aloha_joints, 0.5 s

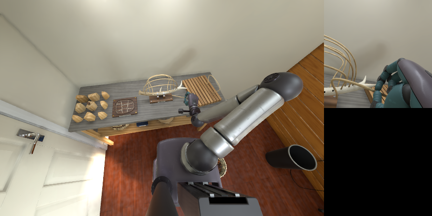R joints 52 60 33 141 -24 -76 -14, 476 -19 207, 63 23 -74, 77 -24 59, 0, tips 18 37 106, 20 52 108, 6 45 63, -10 43 57, -22 42 51. Torso joints 796. Base. Head 0 60. Camera 8 152 865, 50 0 -87, 0 -100 0
[0.906, 1.050, 0.578, 2.453, -0.415, -1.326, -0.236, 0.00, 0.018, 0.037, 0.106, 0.020, 0.052, 0.108, 0.006, 0.045, 0.063, -0.010, 0.043, 0.057, -0.022, 0.042, 0.051, 0.796, 0.000, 0.000, 0.000, 0.001, 1.048]

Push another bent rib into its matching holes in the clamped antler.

[0.644, 1.250, 0.551, 2.363, -0.624, -1.485, -0.467, 0.00, 0.018, 0.038, 0.106, 0.020, 0.049, 0.106, 0.006, 0.044, 0.067, -0.010, 0.042, 0.059, -0.021, 0.040, 0.054, 0.796, 0.000, 0.000, 0.000, 0.001, 1.047]
